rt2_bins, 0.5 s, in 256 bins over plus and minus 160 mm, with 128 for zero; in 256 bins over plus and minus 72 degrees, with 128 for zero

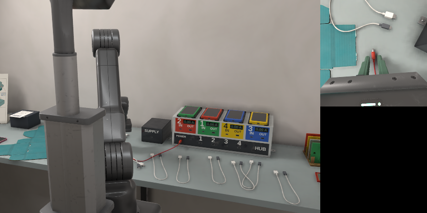R 594 228 29, 35 23 -91, 54 -84 0, 20. Base. Camera -848 -440 641, 92 29 -27, 31 -95 1

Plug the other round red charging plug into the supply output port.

0 133 131 119 128 128 128 255 128 128 128
